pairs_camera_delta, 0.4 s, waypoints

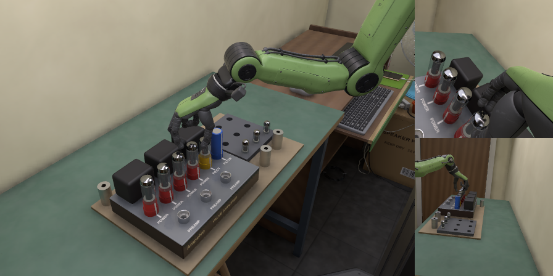R -35 11 821, -1 86 50, -99 -7 9, 38, tips 14 21 124, 23 73 125, 6 74 125, -10 42 60. Base. Camera 653, -1 -81 -58

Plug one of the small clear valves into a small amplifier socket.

position x=+23 y=-54 z=+21 rotation rx=+2.4 ry=+4.5 rz=+4.0 grip=-14 thumb thumb_x=+2 thumb_y=+14 thumb_z=-2 index index_x=+0 index_y=-7 index_z=-1 middle middle_x=+0 middle_y=-6 middle_z=-1 ring ring_x=+0 ring_y=-2 ring_z=+4 | base forward=+0 left=+0 turn_left=+0.0
